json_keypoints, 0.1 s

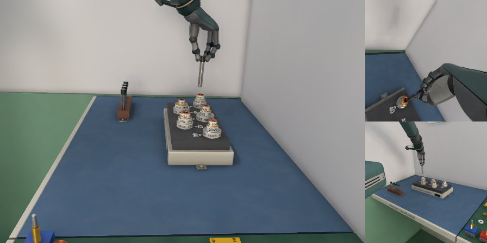R 782 20 206, 0 0 -100, 100 0 0, 9, tips 15 35 125, 23 60 125, 7 59 125. Camera 284 -807 356, 45 83 -34, 89 -46 5
{"arm": {"points": [782.1, 19.5, 326.3, 767.4, 19.5, 206.3, 796.8, 19.7, 206.3], "thumb": [15.4, 35.2, 124.5], "index": [23.3, 60.1, 125.3], "middle": [6.6, 59.1, 125.4]}}

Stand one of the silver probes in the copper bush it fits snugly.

{"arm": {"points": [783.1, 19.6, 323.2, 773.2, 19.6, 203.2, 793.2, 19.7, 203.2], "thumb": [15.4, 41.0, 122.6], "index": [22.7, 57.3, 124.5], "middle": [6.4, 56.0, 123.8]}}
